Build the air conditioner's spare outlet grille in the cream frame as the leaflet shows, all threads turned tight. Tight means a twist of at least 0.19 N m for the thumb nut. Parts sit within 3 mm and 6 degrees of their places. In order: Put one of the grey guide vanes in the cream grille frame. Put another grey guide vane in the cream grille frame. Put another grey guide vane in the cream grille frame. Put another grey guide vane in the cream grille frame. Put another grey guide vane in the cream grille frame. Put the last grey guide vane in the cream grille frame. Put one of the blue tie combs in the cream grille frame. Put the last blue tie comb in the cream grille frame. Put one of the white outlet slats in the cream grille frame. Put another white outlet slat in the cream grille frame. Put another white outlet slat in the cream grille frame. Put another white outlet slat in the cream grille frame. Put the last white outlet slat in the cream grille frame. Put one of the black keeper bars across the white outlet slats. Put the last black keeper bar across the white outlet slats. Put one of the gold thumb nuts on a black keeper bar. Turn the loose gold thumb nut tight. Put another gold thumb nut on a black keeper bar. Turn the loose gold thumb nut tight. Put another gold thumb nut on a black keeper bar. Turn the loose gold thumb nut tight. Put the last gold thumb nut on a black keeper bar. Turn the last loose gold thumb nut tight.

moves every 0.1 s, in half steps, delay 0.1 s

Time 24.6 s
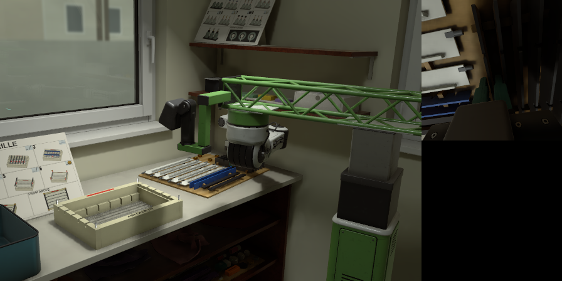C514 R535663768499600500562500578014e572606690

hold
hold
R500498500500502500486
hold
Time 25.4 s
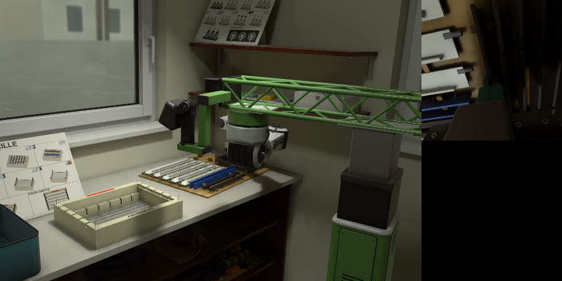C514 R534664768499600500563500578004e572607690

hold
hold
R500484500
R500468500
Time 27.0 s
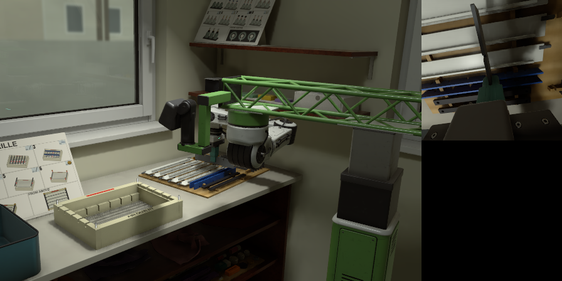C514 R507648733499600501560500580003e580599687

R431484410
R430486411e473486514
R430486411
R430486411
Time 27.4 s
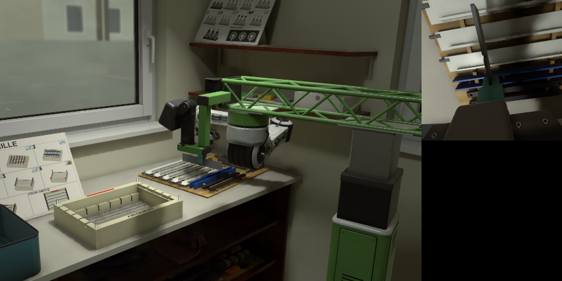C514 R495645717499600501560500580003e576598689

R433488411
R433488411
R433488411e436482523
R430490411498500499500e430478524
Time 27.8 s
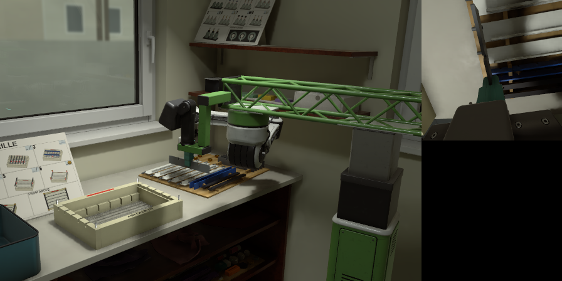C514 R478642696499600501560500580003e566596693

R432490413e424480522
R433492411e417484518
R433488411499502502500e410480513
R431490410e406478509
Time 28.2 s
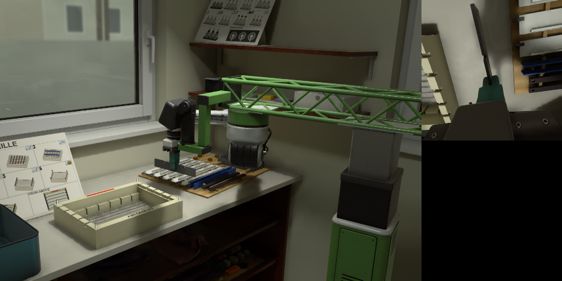C514 R464640677500600500560500580003e549591698

R431492410
R433492411500500500500
R432492413
R432492413
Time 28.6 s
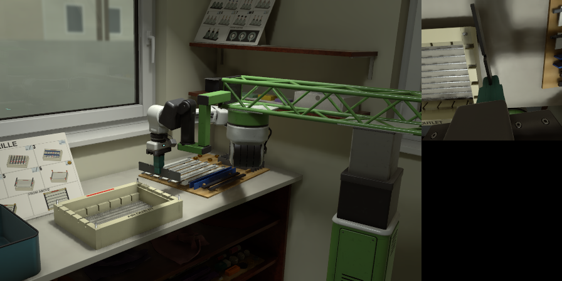C514 R451639660500600500561500579003e528587699

R431494410
R431496410e393484471
R432498413e396482464
R432500413
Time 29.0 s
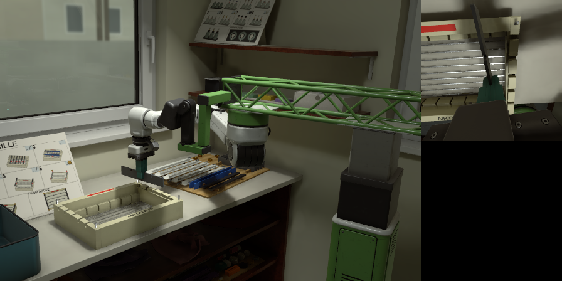C514 R435637639500600500561500579003e504584694

R431500410
R433502411
R432506413499498502500
R432510413499496502500e413504436
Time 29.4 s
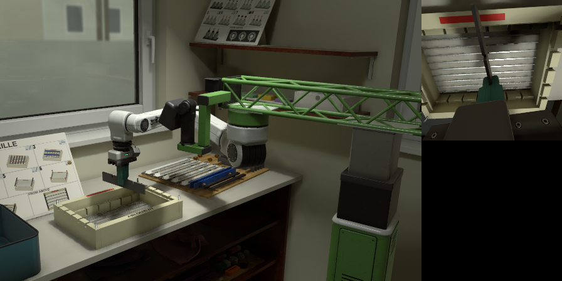C514 R421638620500600500561500579003e482583684

R432514413e416500429
R433516414500496500500
R435520418
R440524427499496502500
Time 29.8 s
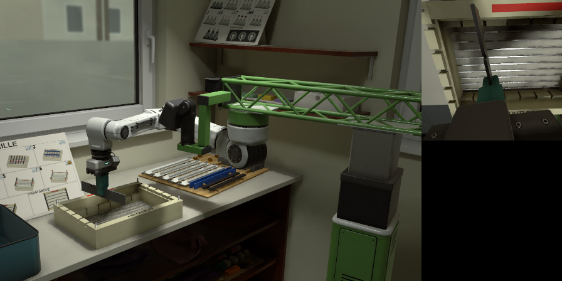C514 R406641602501600500559500581003e464584668

R457524448
R475522470
R490514487
hold
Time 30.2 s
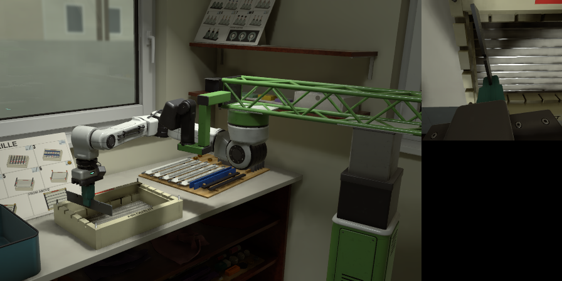C514 R398646592500600500558500582003e455588657

hold
hold
hold
hold
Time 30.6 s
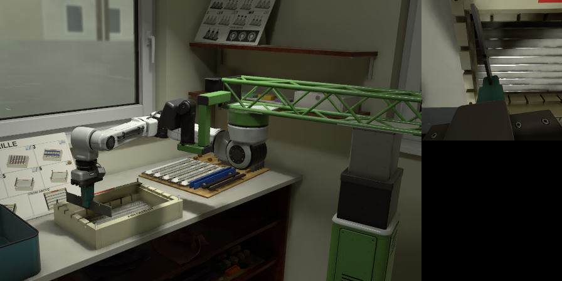C514 R398647592500600499557500582003e455589657

R502498501
hold
hold
hold
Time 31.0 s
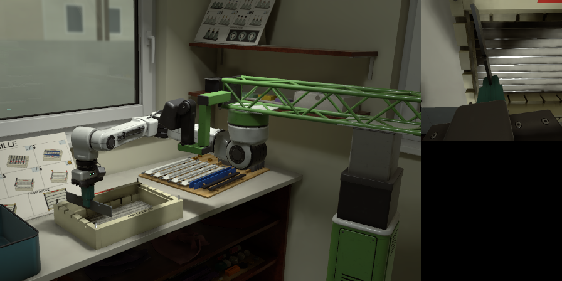C514 R398646592500600500557500582003e455588657

R501506498502500501500
R503516500
R503520500503502500500e500502500
R502518501500504500500
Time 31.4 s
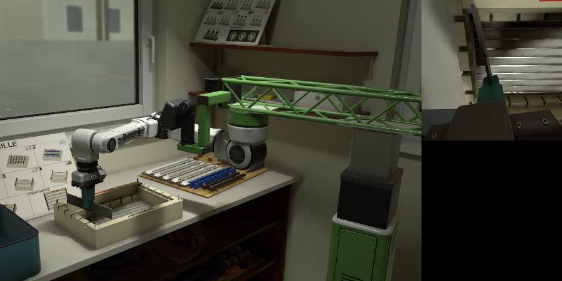C514 R399649592499600500558500582003e455589657

R500514500500508500500
R500514500500510500500
R500510497500510500500
R500510500500510500500
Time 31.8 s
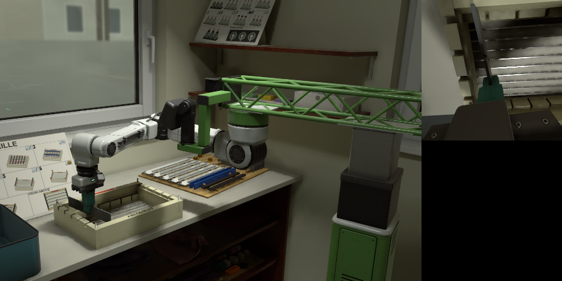C514 R399652592500600501562500578003e454590657

R500510500500512500500
R500510500500512500500
R500510500500510500500
R502512501500508500500
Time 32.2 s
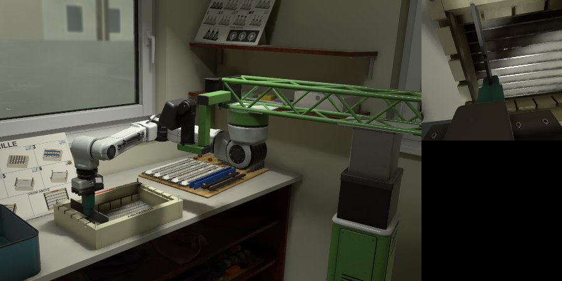C514 R399654592500600501569500573003e454592657

R502516501500506500500
R500520500
R500522500
R501522498
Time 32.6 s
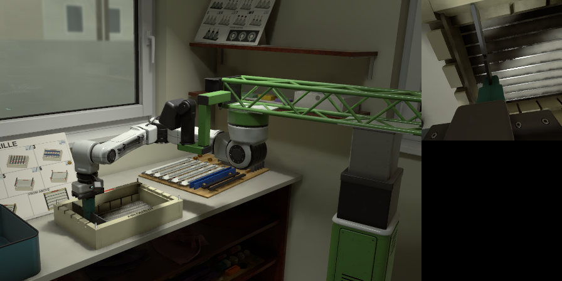C514 R399658592500600501571499570003e454594657

R503524500e498510499
R500524500e500508500
R500520500e500510500
R500516500e500510500
